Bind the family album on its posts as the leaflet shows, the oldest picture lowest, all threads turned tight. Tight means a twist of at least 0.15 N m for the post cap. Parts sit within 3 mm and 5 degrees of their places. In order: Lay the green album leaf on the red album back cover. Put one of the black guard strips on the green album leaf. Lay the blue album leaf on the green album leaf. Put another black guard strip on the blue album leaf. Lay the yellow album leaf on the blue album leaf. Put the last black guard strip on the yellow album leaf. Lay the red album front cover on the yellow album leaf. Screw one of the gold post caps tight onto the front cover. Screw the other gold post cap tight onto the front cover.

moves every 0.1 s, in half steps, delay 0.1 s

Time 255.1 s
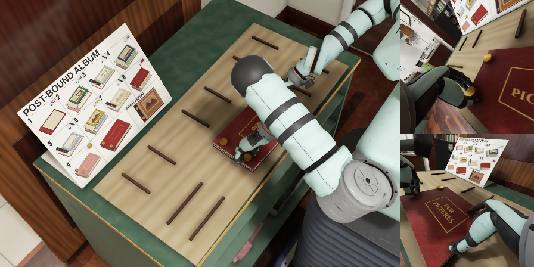C556 R537795469483582445405500530054t514495603i513587604m506536562e627731519 L516793427497600499592503539022t513478604i520445605m506443606e516687410

Lt500507500
Lt500505500
hold
hold
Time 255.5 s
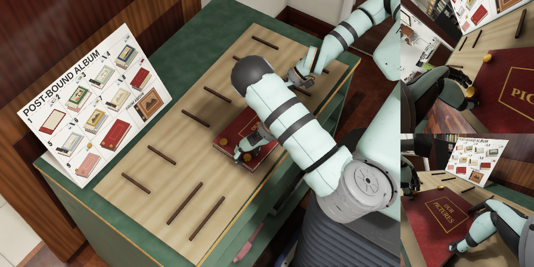C556 R537795469483582445405500530054t514495603i513587604m506536562e627731519 L516793427497600499592503539037t512485604i520436606m506436606e516687410

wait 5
L500498497500492500500
L502496499500476500500
L499494498501450502500
Rt497501500 L499496498501420502500
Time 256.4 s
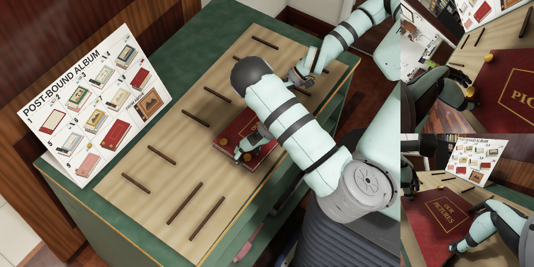C556 R537795469483582445405500530054t514495603i513587604m506536562e627731519 L516793427498600499588503547038t512486604i520436606m506435606e515688410

L499498498502402499500
L499498498502398499500
L498498497502396499500
L499498496502396499500
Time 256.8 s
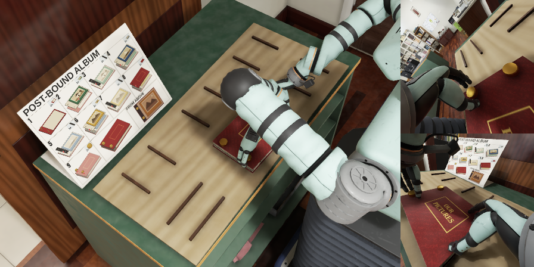C556 R537795469483582445405500530054t514495603i513586604m506536562e627731519 L516793427498600498538502593038t512486604i520436606m506435606e509695407

L500498497502396499500
L500498497502398499500
L499498496502398499500
L498500497502396499500
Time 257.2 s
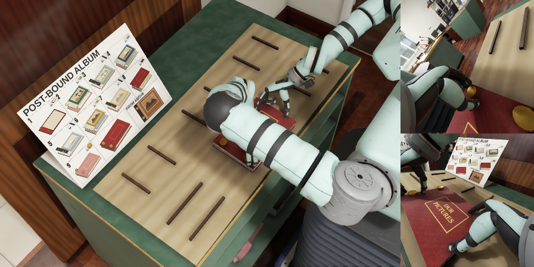C556 R537795469483582445405500530054t514495603i513586604m506536562e627731519 L516793427500600498460502591038t512486604i520436606m506435606e499702397

L499500496502396499500
L499498496502396499500
Rt496502500 L499498496502396499500
L501498494502396499500
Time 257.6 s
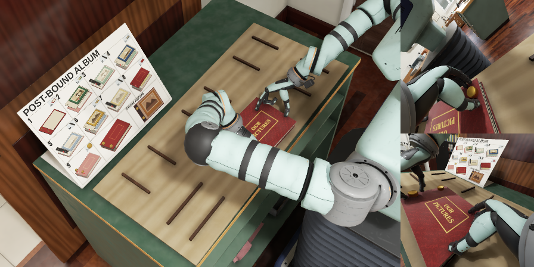C556 R537795469483582445405500530054t514495603i513586604m506536562e627731519 L516793427501600499406502535038t512486604i520436606m506435606e489708380

L502498496503396500500
L502498496503394500500
L503496498504394499500
L504498499504396499500
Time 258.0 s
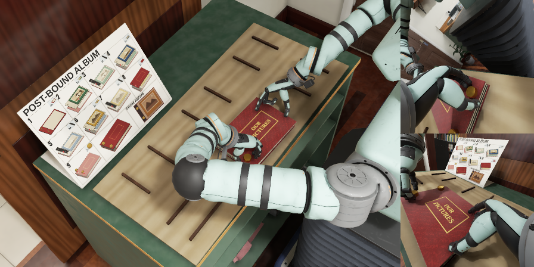C556 R537795469483582445405500530054t514495603i513586604m506536562e627731519 L515793427501600500410501456038t512486604i520436606m506435606e484707361

L511496501503398498500
Re500508497 L511492501503398498500e552382622
L501490502503396500500e545432594
L494496499501394504500e517496545
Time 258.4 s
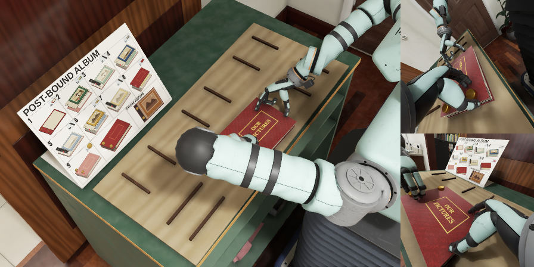C556 R537795469483582446405500530054t513495603i513586604m506536562e627731519 L517793427503600503469504405038t512486604i520436606m506435606e489688372

L497500492500396503500e492542509
Rt496501500 L500502490500396503500e478576494
L503504490498422504500e479576493
L504500495497464502500e489546493
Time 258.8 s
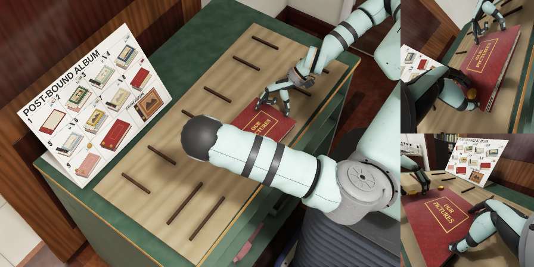C556 R537795469483582445405500530054t514495603i513587604m506536562e627731518 L516793427500600504548504413038t512486604i520436606m506435606e489694375

hold
hold
hold
hold
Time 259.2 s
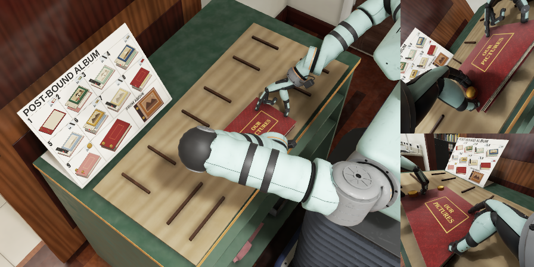C556 R537795469483582445405500530054t514495603i513587604m506536562e627731518 L516793427498600502562503421038t512486604i520436606m506435606e488700375

L500498497
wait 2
Lt500497500i500503500m500503500
L502498499t500491500i500508500m500508500e497512492
Lt500495500i500503500m500503500e495518486
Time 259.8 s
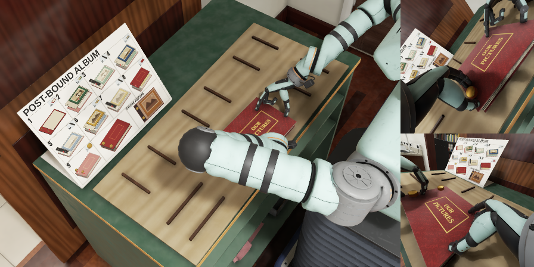C556 R537795469483582445405500530054t514495603i513587604m506536562e627731518 L516793427498600502561503421035t513485604i520437606m506437606e488700374

Lt501482496i499509498m499508497
Lt500498500i500504500m500504500
Li500505500m500505500
Lt501495499i500502500m500501500
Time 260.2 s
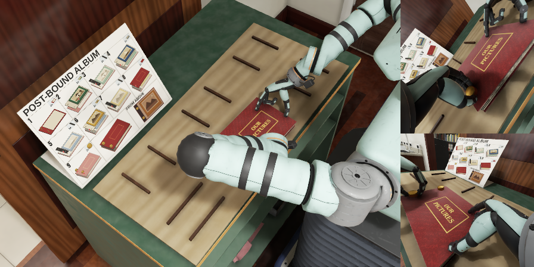C556 R537795469483582445405500530054t514495603i513587604m506536562e627731518 L516794427498600502562503421020t513477604i520444605m505443605e487702373

L502498499500504500500t503477492i498509497m499508496
L500498497500520500500t505464482i497516494m499515493
L500498497500542500500i498516494m499515493
L499498498500572500500t504467483i498518493m500516493e495466464
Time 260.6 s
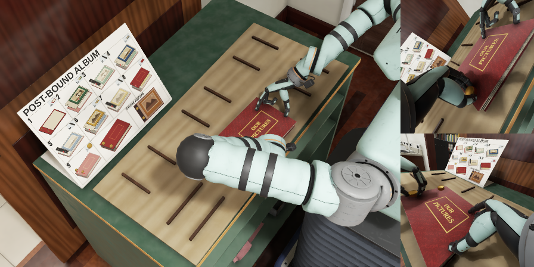C556 R537795469483582445405500530054t514495603i513587604m506536562e627731518 L516794427498600503552503415016t514473603i519445605m504445604e487702371

L500496500500600500500t503469484i498517493
L500496500500614500500t502471486i497514495m501514494
L500496500500616500500t502474488i497511496m500512495
L501496502500614500500t502478491i498509497m500510496
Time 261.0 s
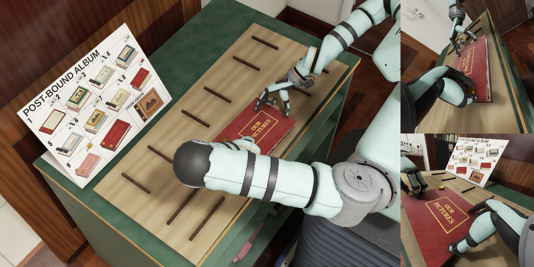C556 R537795469483582446405500530054t513495603i513586604m506536562e627731519 L516794427500600504480504402015t513474604i520447604m505445604e486695364

L501496502498614501500t501481493i499508498m501509497e499518516
L500496500498616501500t501483494i499507498m501507498
Rt498502500 L500496500498614501500t500484495i499506499m501506498
L501498502498614501500t500486495i498506498
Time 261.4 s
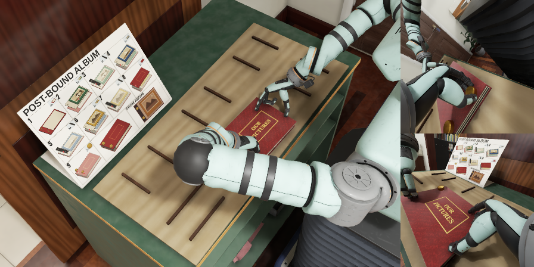C556 R537795469483582446405500530054t514495603i513586604m506536562e627731519 L516794427502600502412503453016t513474604i521446605m505445605e486697366

L503498500498614501500i498505498
L503496500498614501500t500486496m500506498
L503496500498614501500t501482494i499507498m500507497e548498597
L503496500498614501500t501477491i499509497m500510496
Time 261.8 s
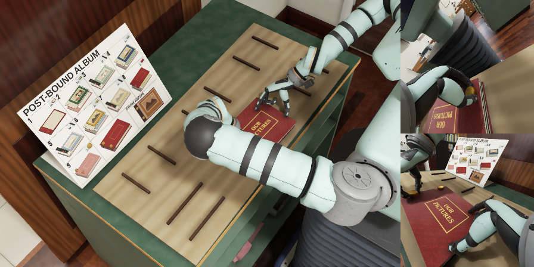C556 R537795469483582445405500530054t514495603i513587604m506536562e627731519 L516794427502600501407502537017t513475604i520446605m505445605e491701383

L503496500497614502500t502476491i499510497
L503496500498614504500i498509497
Ri499500500 L503496498500614503500t501478491
L503496498498614501500t501479492
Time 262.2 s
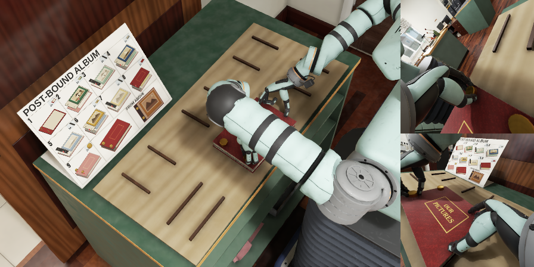C556 R537795469483582445405500530054t515495603i513587604m506536562e627731519 L516794427501600499468502595016t513474604i520446605m505445605e502698401

L502496496498616501500t500480493i498509498m500509497
L502496496500616503500t500481493i499508498
Rt496501500 L502496496500614503500t500482493m500508497e529472515
L499496496498614501500t500483494i499507498m500507497e512480503
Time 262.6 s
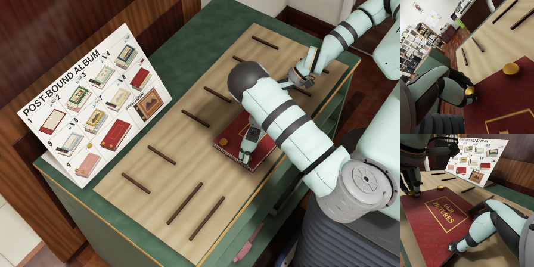C556 R537795469483582445405500530054t515495603i513587604m506536562e627731519 L516794427498600498552502585016t513475604i520446605m505445605e514691410

Rt496501500i500498500 L500496497500606500500t500485495i499506498e512478499
Ri500497500 L502496496500566500500t500486495i499505498m500506498
Ri500497501 L502496496500524500500
Ri500496501 Lt499485495i498506498
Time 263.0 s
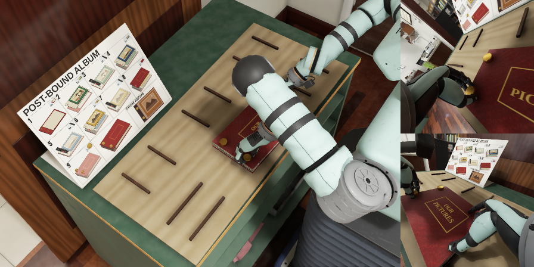C556 R537795469483582446405500530053t515495603i513586604m506536562e627732519 L516794427497600499592503539017t513474604i521446605m505445605e516687410

Ri500495501 Lt500482494i498508498m500508497
Ri500494501 Lt500480492i498510497m500509496
Ri500493502 Lt500479492m500510496
Ri500492502 Lt500484495i499508498m500507497
Ri499491502 Lt500495498i499502499m500502499
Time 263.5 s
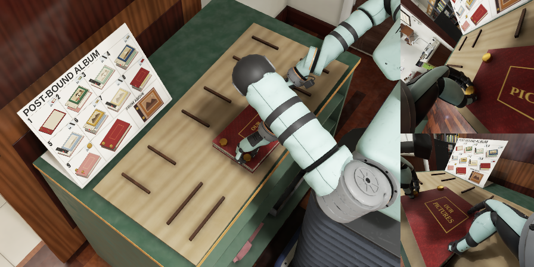C556 R537795469482582446405500531052t515495603i513583605m506536562e627732518 L516794427497600499592503539016t513474604i520446605m504445605e517687411

Rt495502500 Lt500501500i500499500m500499500
Ri499492501 Lt500501500i500498500m500499500
Ri499492501 Lt500502500i500498500m500498500
Lt500502500i500497500m500497500
Rt496501500 Lt500506500i499494500m500494500
Rt497501500i499493501 Lt499508500i499493500m501494500
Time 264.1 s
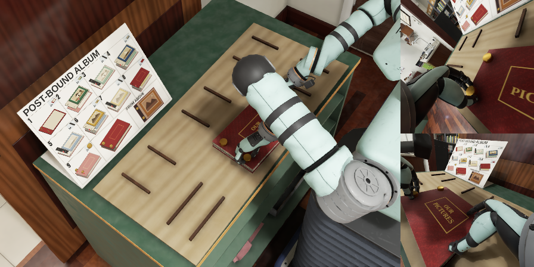C556 R537795469482582446405499531050t514495603i513580606m506536562e627732518 L516794427497600499592503539022t513477604i521443605m504442605e517687410

hold
hold
Rt498501500
hold
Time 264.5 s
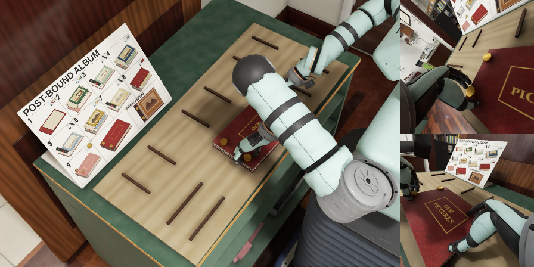C556 R537795469482582446405499531050t514495603i514580606m506536562e627732518 L516794427497600499592503539036t513485604i520436605m505436605e517687410

Rt499501500
hold
Rt500501500
Ri498494500
Rt501501500 L499496498500496500500
L499496498500484500500
Rt502501500 L500494497500466500500
Rt500500501i498493501 L500496497500436500500
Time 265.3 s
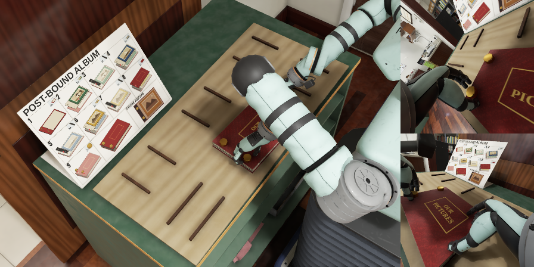C556 R537795469481582446405498530050t515496603i514579606m506536562e628732518 L516793427497600499590503544036t513485604i520436605m505436605e516687410

Rt498497501 L499498498500410500500
Rt497496501i498492501 L499498498502398499500
L499498498502396499500
Rt497498500 L499498498500396500500
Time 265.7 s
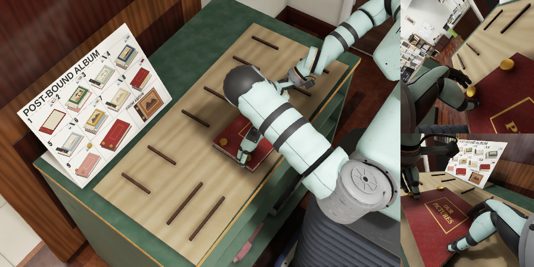C556 R537795469481582446405498530052t515493604i513579606m506536562e628732518 L516793427498600498547502588036t513485604i520436605m505436605e510693408

Rt497499500i497493501 L500498497500398500500
L499498496502396499500
L499498496502396499500
Ri498493500 L499498496502396499500
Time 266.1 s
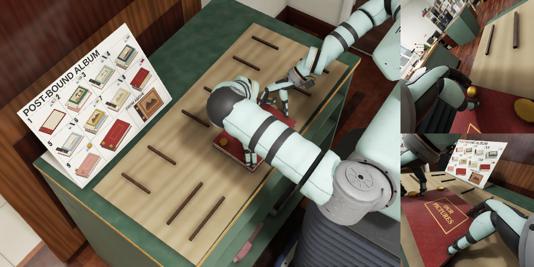C556 R537794469481582446405498530053t513491604i513578607m506536562e628732518 L516793427500600498469502595036t513485604i520436605m505436605e501701399

Ri498494500 L499498496502396499500
Rt498500500i498495500 L500500497502398499500
L500498497502398499500
Rt498501500 L500498497503396500500
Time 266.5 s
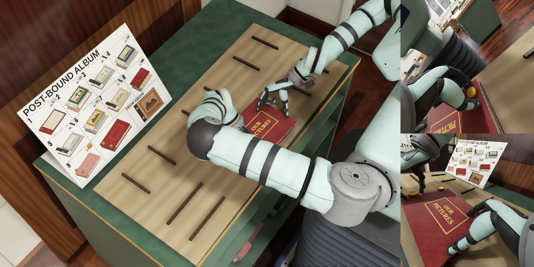C556 R537794469481582446405498530054t513491604i513578606m506536562e628732518 L516793427502600499410502543036t513485604i520436605m505436605e490707383

L500498497503396500500
L502498496503396500500
L503496498503396500500
L504496499503396500500e499456463
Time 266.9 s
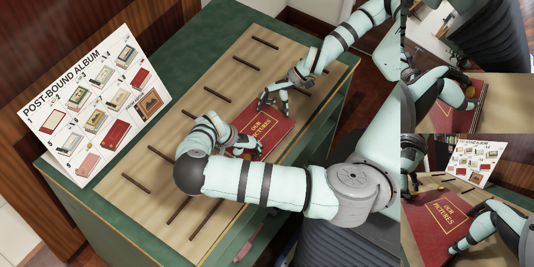C556 R537794469482582446405499530054t512491604i512579606m506536562e628732518 L515793426501600500406501465036t513485604i520436605m505436605e484707363

Rt499502500i499495501 L508496501504396499500
Re496504498 L511496501503396498500e535398581
Rt499503500 L507492502503396498500e542420594
Rt499503500 L496494501502396503500e525470559
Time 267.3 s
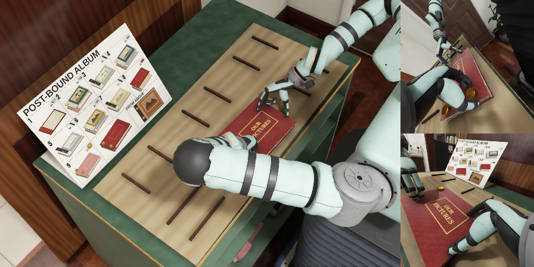C556 R537794469482582446405499530054t512491603i512579606m506536562e628732518 L517793427503600502460503408037t513485604i520436605m505436605e487691367

Rt499504500i499495500 L498498497501396504500e497526515
Rt499504501i499496500 L499502493498396504500e479576489
Rt499504501 L501502492497404502500e478598484
L504500492500442503500
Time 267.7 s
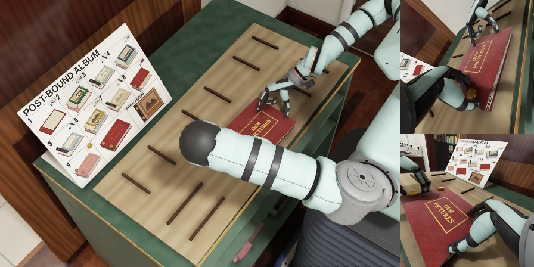C556 R537794469482582446405499530052t514493603i513579606m506536562e628732518 L516793428500600504539503408037t513485604i520436605m505436605e488695373

Rt498504500 L504498495500482503500
hold
hold
hold
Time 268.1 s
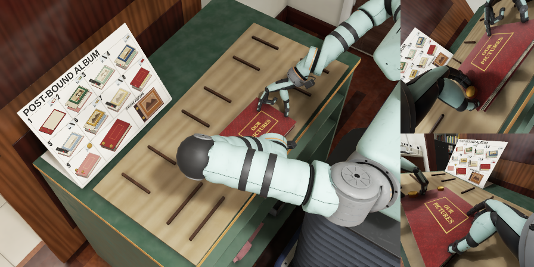C556 R537794469482582446405499530051t514494603i513579606m506536562e628732518 L516794427499600502562503421037t513485604i520436605m505436605e487702372

hold
Ri498495501
Rt497502500 Lt500498500i500502500m500501500
Lt500492500i500508500m500507500
Lt500494500i500507500m500506500
Lt501490498i500504499m500504499
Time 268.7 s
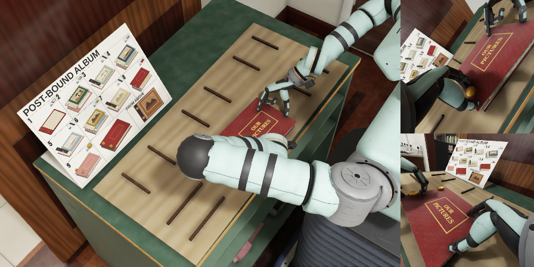C556 R537794469482582446405499530050t513495603i513579606m506536562e628732518 L516794427498600502561503421032t513483604i520438605m505438605e487702372

Ri499496500 Lt500501500i500501500m500501500
Ri499497500 Lt500498500i500504500m500504500
L500496500t500504501i500503501m500503501
Rt499501500 Li500504500m500504500
